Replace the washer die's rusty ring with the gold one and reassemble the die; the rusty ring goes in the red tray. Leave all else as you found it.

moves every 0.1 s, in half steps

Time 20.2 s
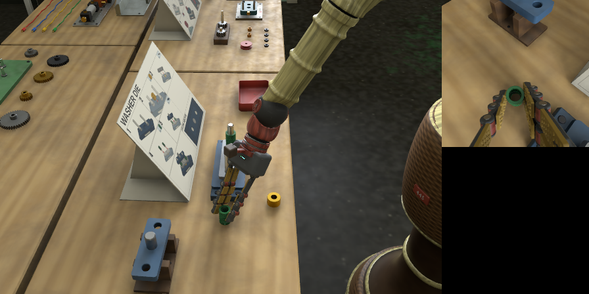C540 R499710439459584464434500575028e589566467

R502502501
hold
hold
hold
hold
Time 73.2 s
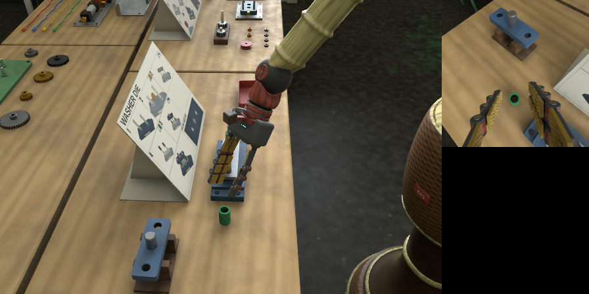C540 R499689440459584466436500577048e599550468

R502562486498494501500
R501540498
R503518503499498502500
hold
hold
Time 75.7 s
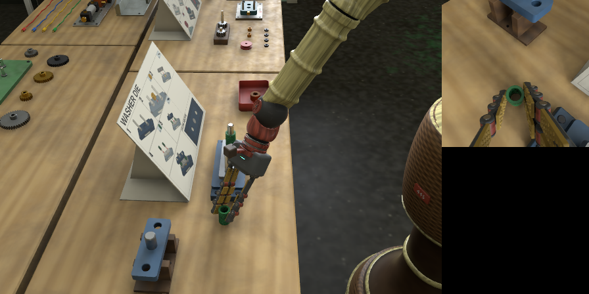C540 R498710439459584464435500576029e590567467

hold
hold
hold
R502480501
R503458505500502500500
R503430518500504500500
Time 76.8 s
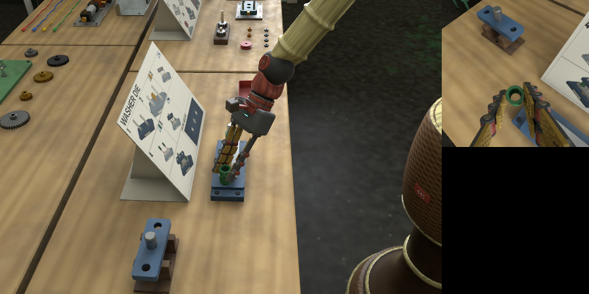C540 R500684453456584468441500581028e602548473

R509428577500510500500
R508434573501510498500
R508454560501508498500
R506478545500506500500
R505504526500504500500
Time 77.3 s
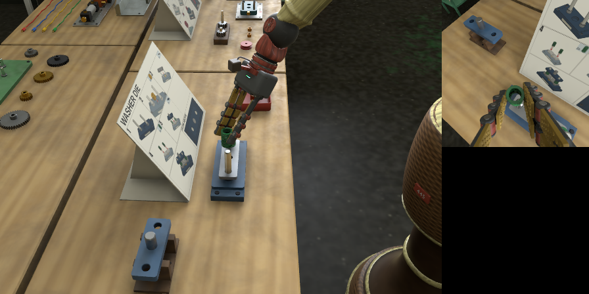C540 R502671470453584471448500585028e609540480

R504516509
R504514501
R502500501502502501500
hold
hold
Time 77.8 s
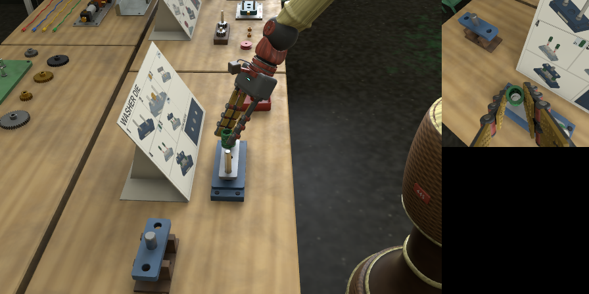C540 R502673472453584473449500586028e608541480

hold
hold
hold
R503496497
hold
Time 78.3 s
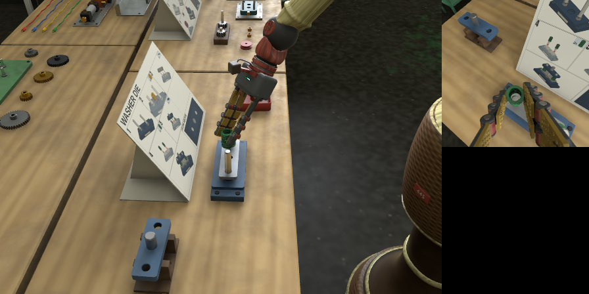C540 R502673472453584472449500586028e608541480

R503496497
hold
hold
R502508499
R502518499
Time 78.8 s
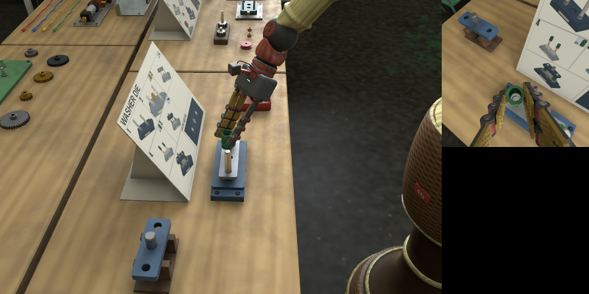C540 R502675471453584472449500586028e608541480

R502522499
R502516499
R505514497
R504516499
R504528499
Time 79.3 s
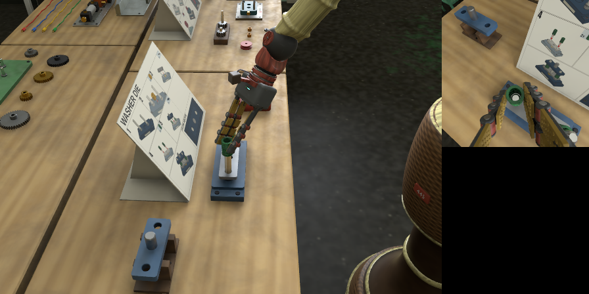C540 R502681471453584472449500586028e605544481

R502542499
R502550499499500502500
R502550499
R502536499
R502524499
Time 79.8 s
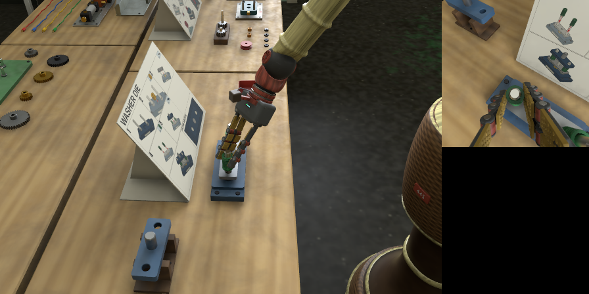C540 R502693471453584472449500586028e600553481

R502516499
R502516499500500500520
R502510499
hold
hold
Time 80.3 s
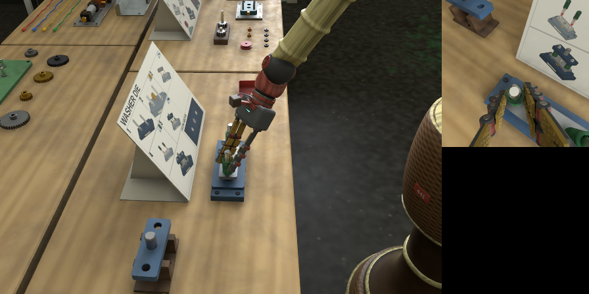C540 R502697471453584472449500586032e599556482

hold
hold
hold
hold
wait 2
R502480499
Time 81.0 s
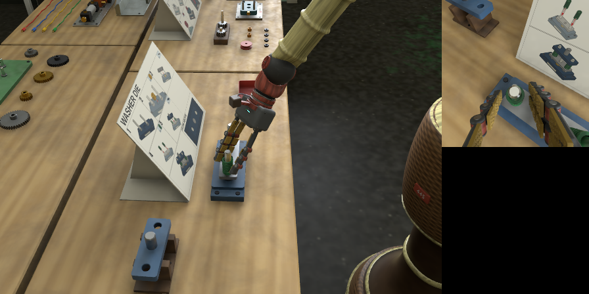C540 R502697471453584472449500586048e599556482

R501458496500498500500
R496434486500494500500
R487424473500492500497
R473426455500490500500
R460440435500490500500
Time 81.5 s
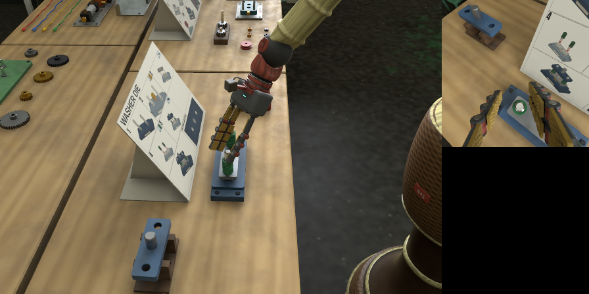C540 R498681466454584470444500583048e602547479

R449460421500490500500
R443474413500490500500
R442482411500490500500
R444484410499492502500
R444486410499492502500
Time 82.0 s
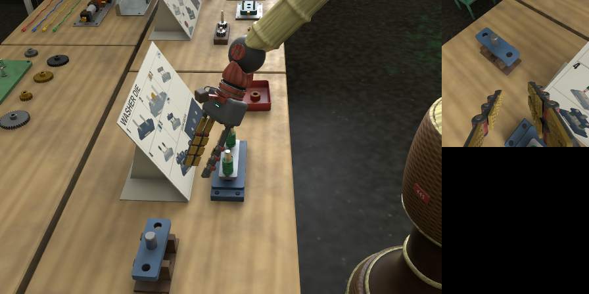C540 R482675444458584467437500578045e594550469

R444488410498492501500
R442488411498490501500
R441490413499490502500
R442492411499490502500
R445498414499490502500
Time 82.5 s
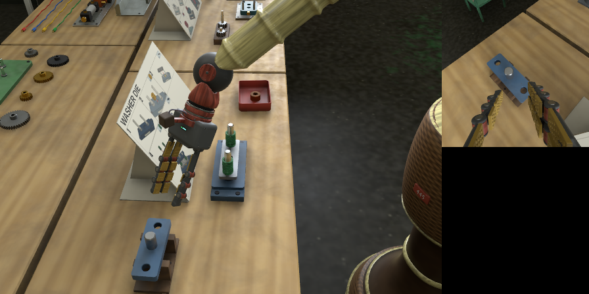C540 R466673420462585463431500572045e584561458

R454506427498492501500
R464516444497494503500
R480524469
R493524488499498502500
R502512501
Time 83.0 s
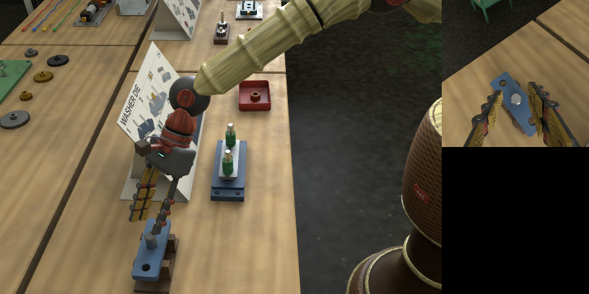C540 R457679407463584461427500569045e577573452

hold
R503496503
hold
hold
hold
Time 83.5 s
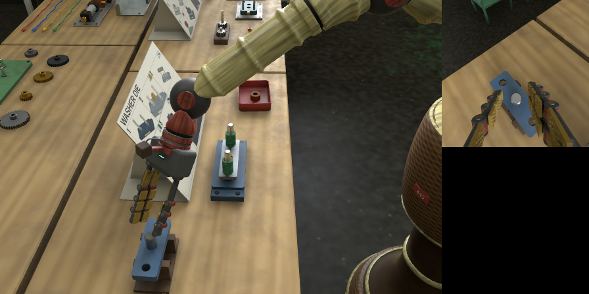C540 R457680407463584461427500568045e577573452

R501496504
hold
hold
hold
R502510501
R502526499
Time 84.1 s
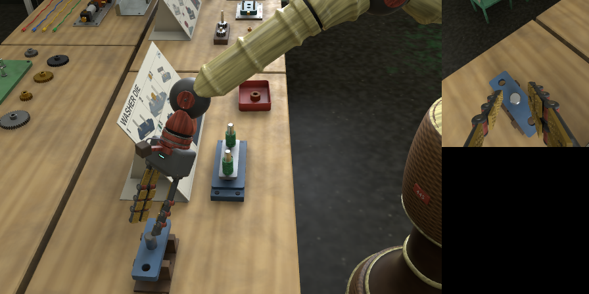C540 R457680407463584461427500569045e576574452

R502540499
R500542500498500501468
R502538501
R503530503
R504512501
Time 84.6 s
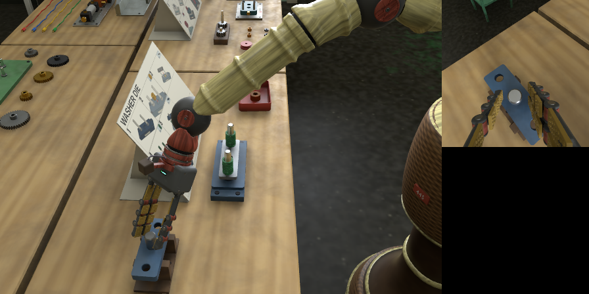C540 R457691407463584460427500568045e573580452

R504500501
hold
hold
hold
hold
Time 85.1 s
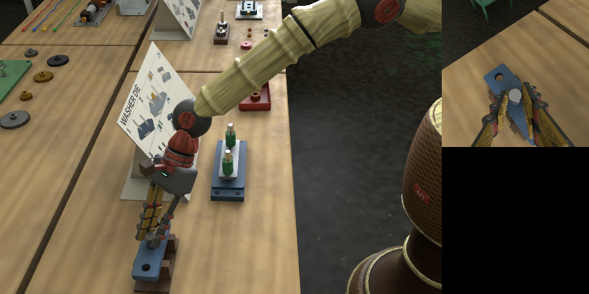C540 R457692407463584460427500568024e573580452

R501480502
R503460505
R509426513
R515398527
R528396547
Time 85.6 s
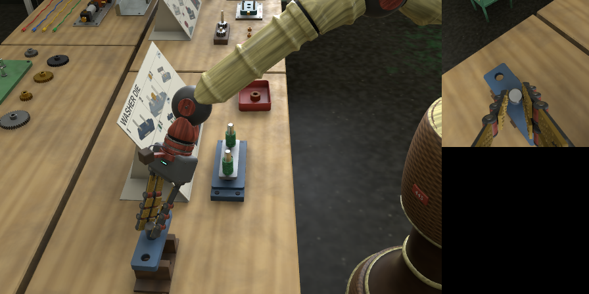C540 R458682409463584460427500569024e577572454

R539408567499498502500
R544432581
R546448588
R549466591
R549466591
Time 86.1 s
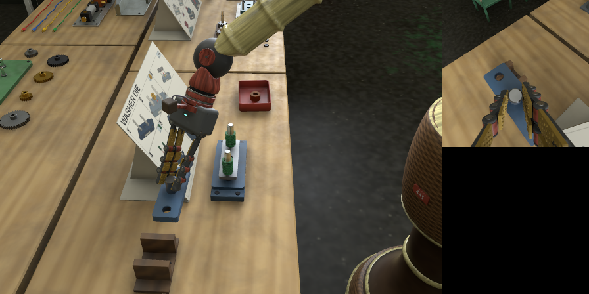C540 R470668429463584460427500568024e588556465

R553468592500498500500
R553468592
R553470592
R551470591
R551468591498498501500
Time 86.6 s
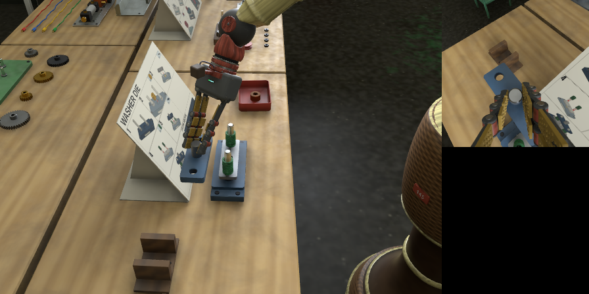C540 R484663453463584460426500568024e598546476

R551470591
R552472594
R553476592
R551488585
R545504575
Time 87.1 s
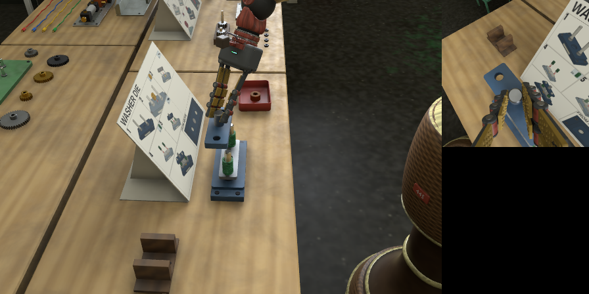C540 R498660477464583459426501567024e607540487

R534526557
R522538539
R513540520500498500500
R506528508
R504510499
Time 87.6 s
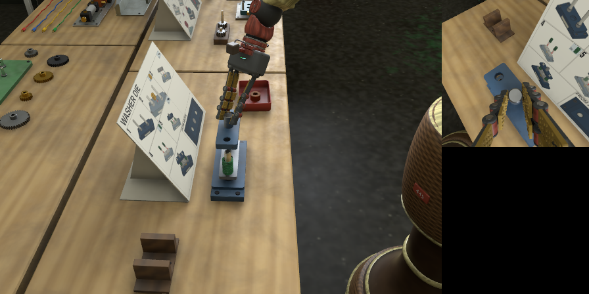C540 R503671487464584458425501566024e605544492

R506494500
hold
hold
hold
hold
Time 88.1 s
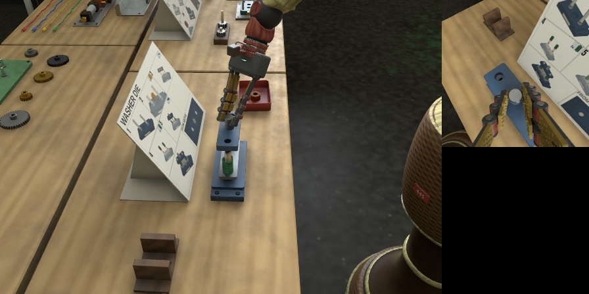C540 R503671487464584459425501566024e605544492

R503490497
hold
hold
hold
R502500499501500502500
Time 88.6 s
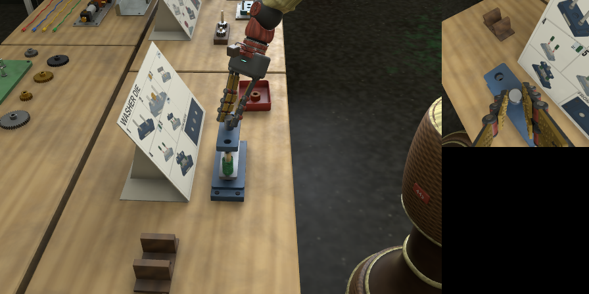C540 R503671486464584459425500566024e605544492

R502510499503498503500
R503512497
R502506499
R504506499499500502500
R506508500
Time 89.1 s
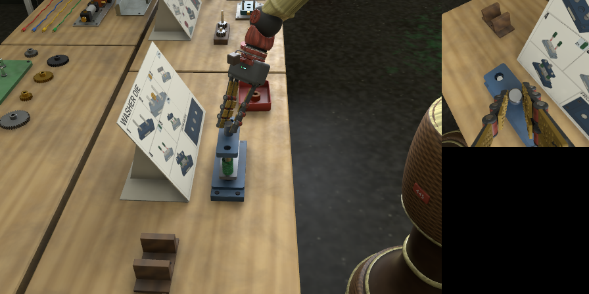C540 R503676486464584460424499565024e603546492

R504512499
R502514499
hold
hold
R504486499
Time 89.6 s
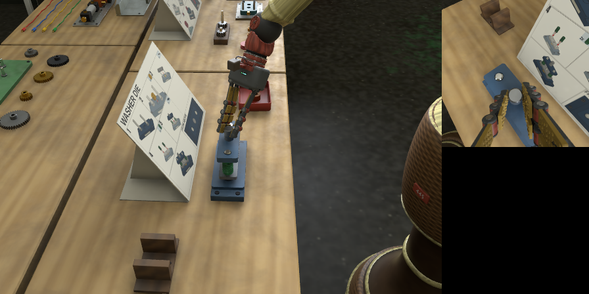C540 R503680486464584460424499565024e601548492

hold
hold
R504492499
R504494501497500503500
R504498501
R504500499
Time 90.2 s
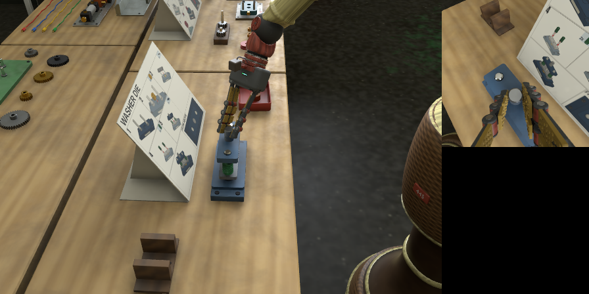C540 R503681486463583459424498565024e601549493

R504500499
R504498499
hold
hold
R502500499502500501522
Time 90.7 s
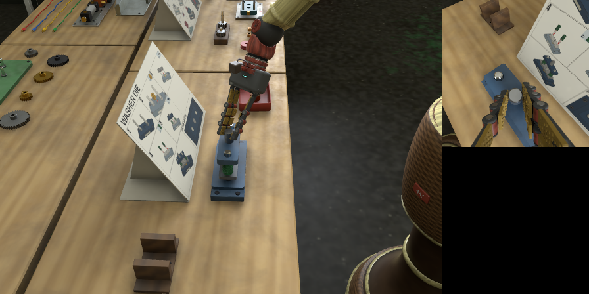C540 R503682486463583459424498565024e601550493

hold
hold
R502500499500500500500
hold
hold
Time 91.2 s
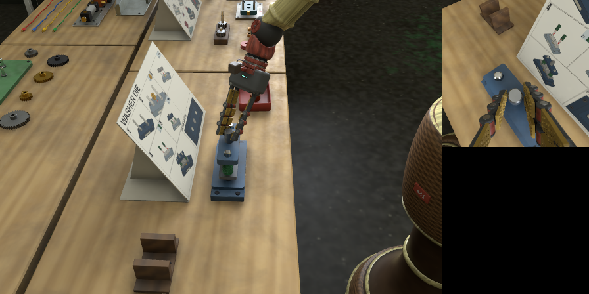C540 R503683486463583459424498565034e600550493

hold
hold
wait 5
R504496499
hold
hold
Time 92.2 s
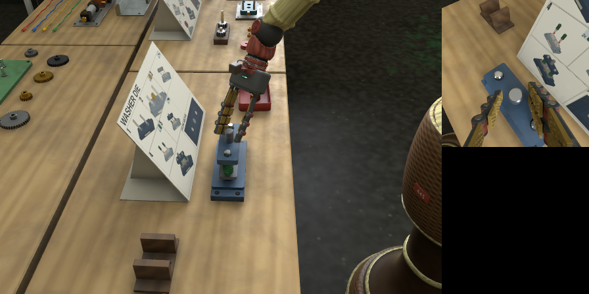C540 R503683486463583459424498565046e600550493

hold
R502482499
R503466497
R502444499
R507430498
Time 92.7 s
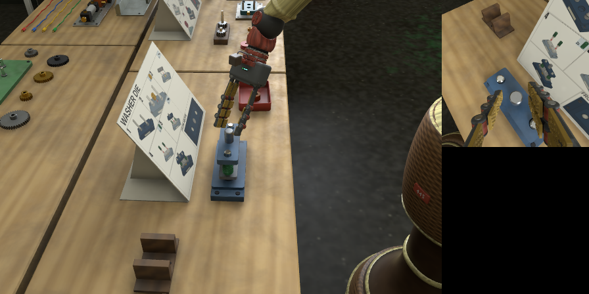C540 R503675486462583459424498565046e603547492

R511416499
R517412499
R528420497
R534434497
R530452496
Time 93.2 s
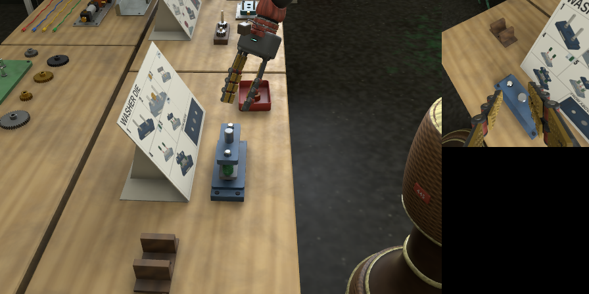C540 R509655486462583460425498566046e615536489

R519466497
R511484499
hold
hold
hold
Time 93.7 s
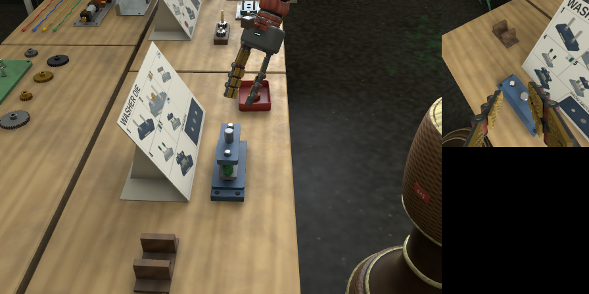C540 R510653486463583459424498565046e618534488

hold
hold
hold
R502496499
hold
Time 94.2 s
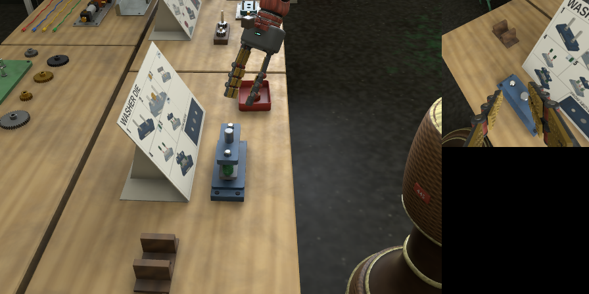C540 R511653486463583459424498565046e618534488

hold
hold
hold
